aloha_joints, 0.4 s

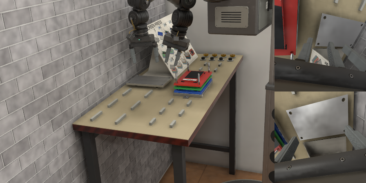R joints 93 -4 -115 72 -69 14 -111, 534 -15 122, -8 -1 -100, 99 14 -8, 110. L joints 99 -17 -119 111 -70 -15 134, 399 -27 123, 29 4 -95, 95 13 30, 36. Torso joints 799. Base. Camera -368 1354 569, 54 -77 -35, -83 -55 -9
[1.720, -0.293, -2.077, 1.930, -1.217, -0.266, 2.344, 0.32, 1.617, -0.073, -2.002, 1.251, -1.200, 0.252, -1.941, 1.00, 0.799, 0.000, 0.000, 0.000]

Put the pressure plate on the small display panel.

[1.543, -0.263, -2.143, 1.738, -1.183, -0.372, 2.156, 0.32, 1.499, -0.149, -2.109, 1.001, -1.118, 0.281, -2.070, 1.00, 0.808, 0.000, 0.000, 0.000]
